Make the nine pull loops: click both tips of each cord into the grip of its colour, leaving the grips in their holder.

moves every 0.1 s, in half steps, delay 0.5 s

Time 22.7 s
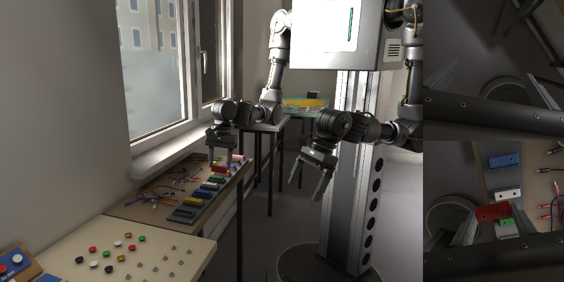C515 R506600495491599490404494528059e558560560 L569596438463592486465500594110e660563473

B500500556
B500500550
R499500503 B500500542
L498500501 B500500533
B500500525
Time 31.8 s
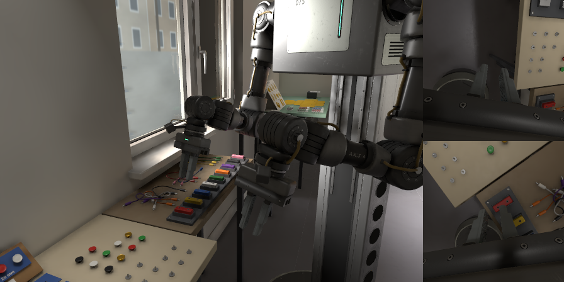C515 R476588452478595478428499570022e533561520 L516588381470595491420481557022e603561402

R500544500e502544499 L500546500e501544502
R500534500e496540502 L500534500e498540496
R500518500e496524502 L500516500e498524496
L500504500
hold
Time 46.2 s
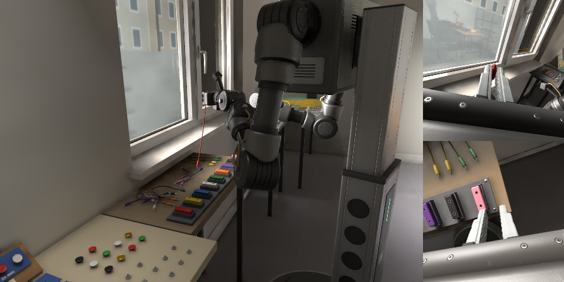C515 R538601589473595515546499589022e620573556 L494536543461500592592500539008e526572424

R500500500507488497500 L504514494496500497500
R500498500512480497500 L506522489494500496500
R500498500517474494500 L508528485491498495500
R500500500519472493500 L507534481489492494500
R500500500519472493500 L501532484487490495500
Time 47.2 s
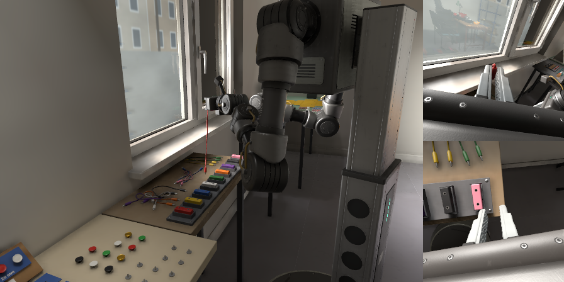C515 R538601589474594524523482596022e624572563 L495544539458510590591500542008e533572421

L459506497470490483500
L457508498472488482500e476500575
L459512497473488484500e508506583
L463520497478492486500e512504569
L466528498486494489500e509500547
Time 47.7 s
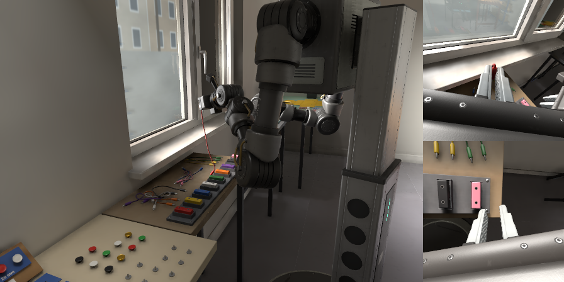C515 R537601589474593527514476596022e625571567 L486547538454536581587499549008e524573432

L468536497489494492500
L469540495490494493500
L474548497488494493500
L482556500487494491500
L487566500487496491500
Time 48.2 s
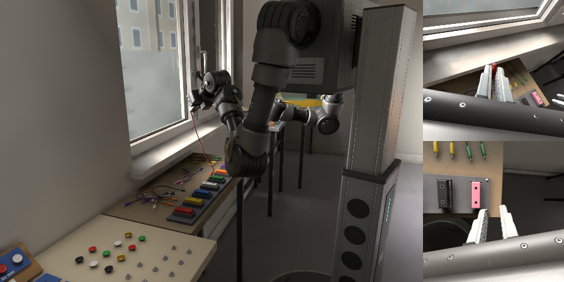C515 R538601589474593527514476596022e625571567 L476552538455558568583498556008e522573449

L499576503486500489500
L512578512485502492500
L523572525484506494500
L543566544484512494500
L558560563484518494500
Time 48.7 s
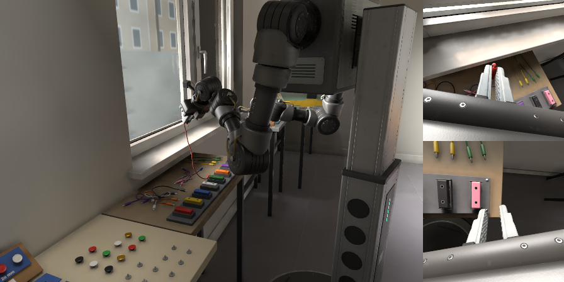C515 R537601589474593527514476596022e625571567 L470565537457568559580498560008e528573455

L567556572483518497500
L571554573483516497500
L566554566482514500500
L559548561484514503500
L539532541488510503500
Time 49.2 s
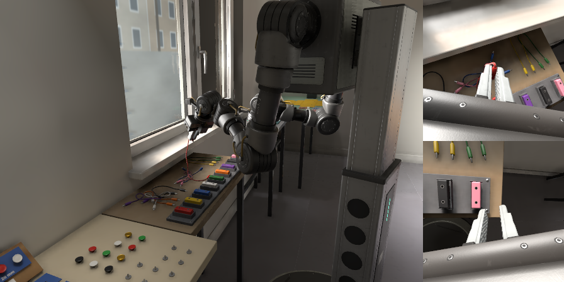C515 R537601589474593527514476596022e625571567 L478585547466579551584502554008e530573458

L523516525494504501500
L510506511
hold
hold
hold
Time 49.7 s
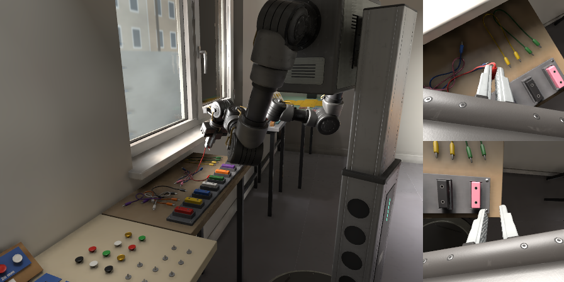C515 R537601589474593527514476596022e625571567 L494598563470585543590510542008e523570468

hold
B500500507
B500500520
L498500496 B500500536
R496498497 B500500548
B500500559
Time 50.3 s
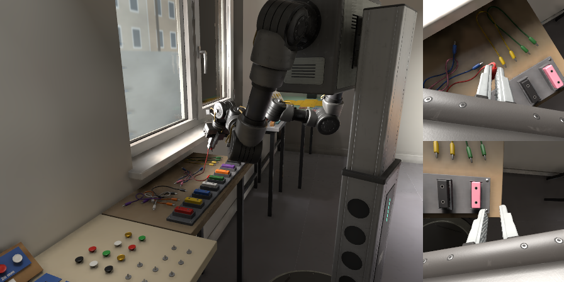C515 R537601589474593527514476596022e625571567 L495599564471586542590510542008e523569469

L499498498 B500500566
B500500570
B500500571
R499500498 B500500571
R499500498 B500500566
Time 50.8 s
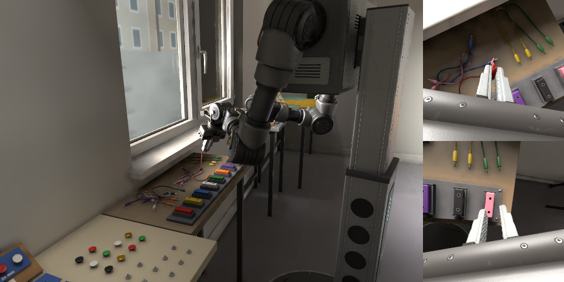C515 R524600581471593524503476597022e612571569 L485599551466586538584510553008e525569458

B500500558
B500500549
L501500502 B500500536
R502500504 B500500522
L501500502
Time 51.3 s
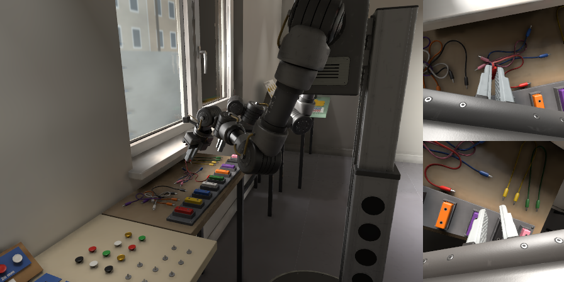C515 R500600557466593515477476594022e587571569 L470598518457586528568510573008e534569439

R502500504 L502500504
hold
hold
hold
hold
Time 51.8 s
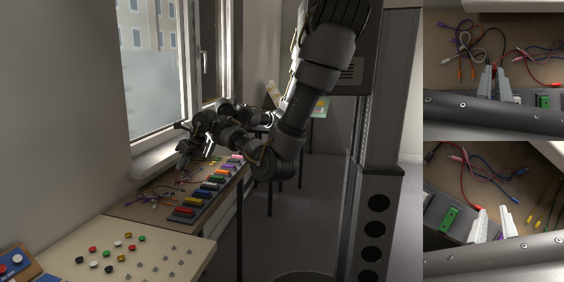C515 R490601542464593510463476590022e577571567 L466598499453586521556510582008e539569431

hold
L498498501
L492490502500498500500
L481478502498498501500
L467462504498496501500
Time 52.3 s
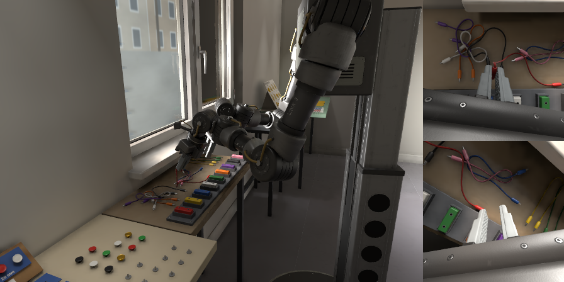C515 R490601542464593510464476590022e577571567 L466598499453586521557510582008e539569431

L455450508500496500500
L452444511504498498500
L452444511505500496500
L452444511508502494500
L455444512510502493500
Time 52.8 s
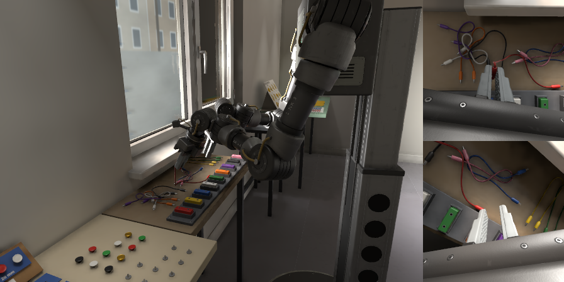C515 R490600542464593510464476590022e577571567 L464595500453586520556511582008e534567432

L462454509506500499500
L468460506503496505500
L472464502501496506500
L477466502503498505500
L480472505504500505500
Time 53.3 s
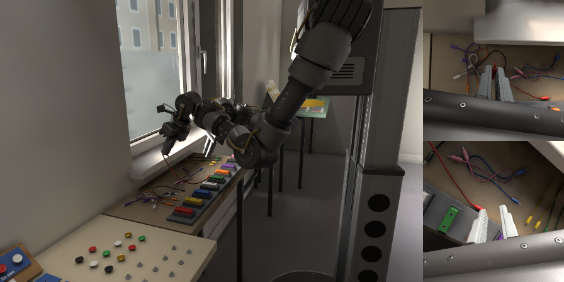C515 R490600542464593510464476590022e577571567 L451581503456587524556505583008e527561445

L486480507505500502500
L501500502497498504500
L515522495489496505500
L529540491487496501500
L533544491490498498500
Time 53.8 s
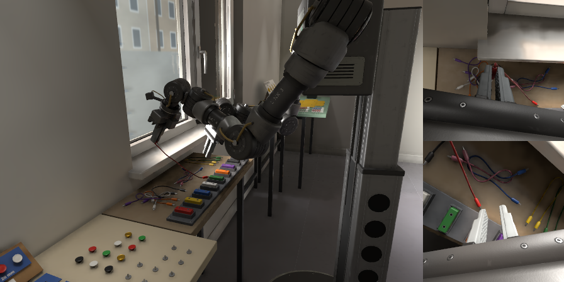C515 R490600542464593510464476590022e577571567 L443570504453584526554504584008e522557447

L532542494494500496500
L525532497498502496500
L515518500
L504506500499500498500
L500500500
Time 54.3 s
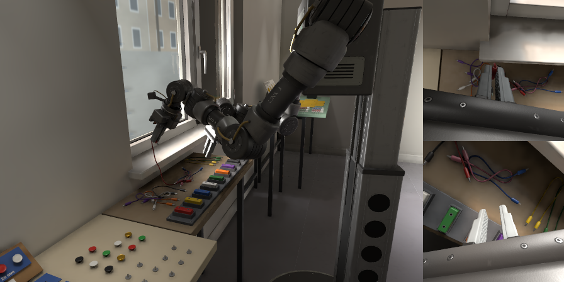C515 R490601542464593510464476590022e577571567 L446575504451585520552510585008e521559441

hold
hold
hold
hold
hold
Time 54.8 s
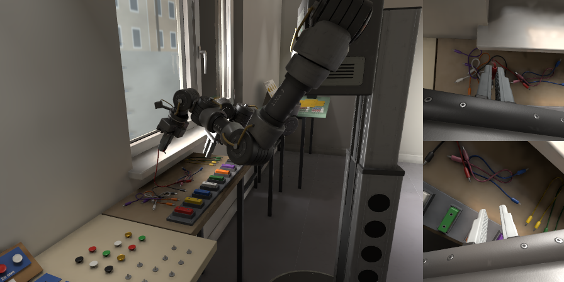C515 R490600542464593510464476590022e577571567 L450580503452586519552511585008e523560440

hold
hold
R499500498502494499500 L511494499505504497500
R498500496504486498500 L525488497509510496500
R498500492505476497500 L545482492513512494500
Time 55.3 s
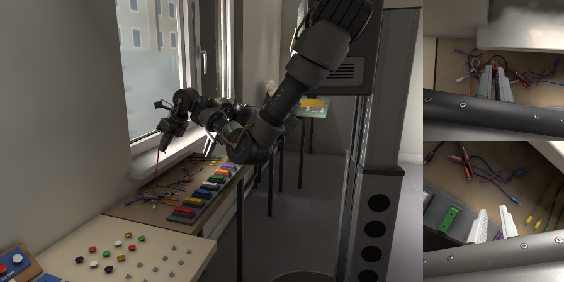C515 R490600542464593510464476590022e577571567 L450580503453586519552511585008e523560440

R499500489509468496500 L561478489514514493500
R499500489509462496500 L568476486512512497500
R498500490509462496500 L566480485506508499500
R497502488509462496500 L563488484504508500500
R495502489509462496500 L562494486505510497500e538518478
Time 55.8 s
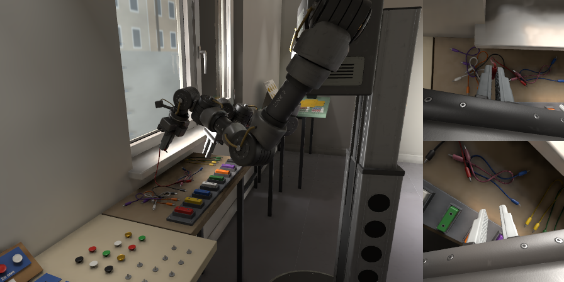C515 R490601542464593509457475587022e578572565 L454579503455586525556506582008e529564441

R495500489509462496500 L564496486505510497500e539516480
R498500490509464496500 L562496486504510498500e536514474
R498502490507464497500 L561498485502508499500e530512466
R498502490508464498500 L560498483501506502500e522512457
R497500488508462498500 L560496483499506503500e512508446
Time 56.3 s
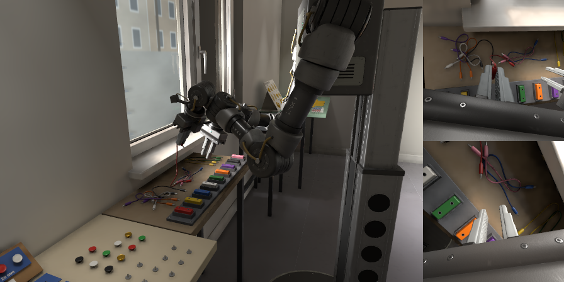C515 R489601539466594505429471565022e579573557 L471574499460584536564497577008e541569435

R497500488508462498500 L559498484497506504500
R497500488508464498500 L553498486497504504500
R497500493508468498500 L543498489497502504500
R497500495504478498500 L525498493
R498500496502488499500
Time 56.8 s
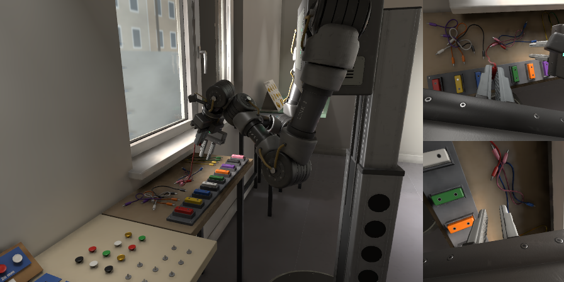C515 R488601536467595501411469534022e579574550 L488573495463583541570496572008e547573424

R499500498502494499500 L501500502500500500500
hold
hold
hold
hold
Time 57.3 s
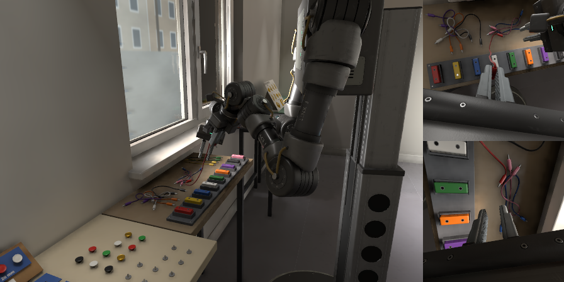C515 R488601534469595497405470507022e578573544 L499572492461583540571499570008e547572414

hold
L500500500
hold
B500500509
B500500525
